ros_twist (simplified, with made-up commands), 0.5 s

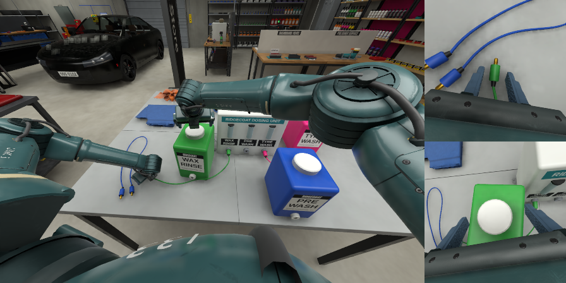R 526 235 263, 53 23 -82, 41 -91 0, 110. L 380 463 18, 14 61 -78, 97 -22 0, 42. Base. Head 18 42. Camera 109 26 586, 71 23 -67, 31 -95 0

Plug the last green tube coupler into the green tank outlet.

right_twist: {linear: {x: 0.000, y: 0.000, z: 0.000}, angular: {x: 0.00, y: 0.00, z: 0.00}}
right_gripper: {position: 0.110}
left_twist: {linear: {x: 0.000, y: 0.000, z: 0.000}, angular: {x: 0.00, y: 0.00, z: 0.00}}
left_gripper: {position: 0.001}
cmd_vel: {linear: {x: 0.000, y: 0.000}, angular: {z: 0.000}}
head: {pan: 0.00, tilt: 0.00}
